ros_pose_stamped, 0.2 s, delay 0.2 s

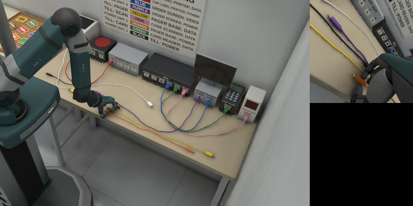R 274 341 846, 23 -6 -97, 25 97 0, 9, tips 18 30 106, 18 64 106, 6 43 74. Base. Camera 849 -483 2039, -26 62 -74, 89 45 6
pose: {position: {x: 0.2743, y: 0.3406, z: 0.8460}, orientation: {x: 0.127, y: 0.984, z: -0.014, w: 0.121}}
gripper: {position: 0.0089}
thumb: {thumb_x: 0.0176, thumb_y: 0.0298, thumb_z: 0.1056}
index: {index_x: 0.0181, index_y: 0.0641, index_z: 0.1063}
middle: {middle_x: 0.0063, middle_y: 0.0434, middle_z: 0.0738}
base: {forward: 0.0000, left: 0.0000, turn_left: 0.000}

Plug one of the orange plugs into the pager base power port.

pose: {position: {x: 0.2741, y: 0.3407, z: 0.8440}, orientation: {x: 0.127, y: 0.984, z: -0.015, w: 0.121}}
gripper: {position: 0.0030}
thumb: {thumb_x: 0.0174, thumb_y: 0.0338, thumb_z: 0.1068}
index: {index_x: 0.0178, index_y: 0.0605, index_z: 0.1081}
middle: {middle_x: 0.0066, middle_y: 0.0434, middle_z: 0.0739}
